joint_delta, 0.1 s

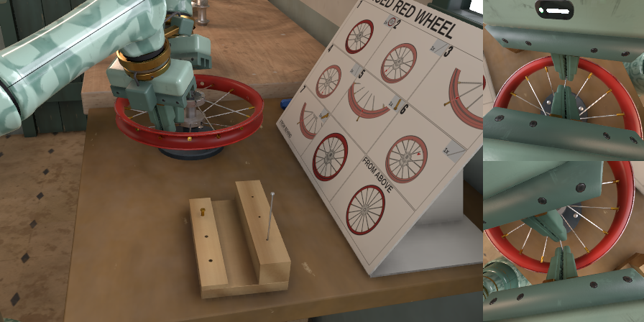R joints 92 -4 -69 69 -136 105 131, 541 132 75, 3 34 -94, 100 -7 0, 3. L joints 103 52 -87 106 -104 80 110, 543 168 80, 15 -43 -89, -97 11 -22, 0. Torso joints 223. Base. Camera 806 -490 406, -19 84 -50, 97 24 3

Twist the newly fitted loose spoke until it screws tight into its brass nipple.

R500502499503500502501497 L465552516593417385538500 B500500500
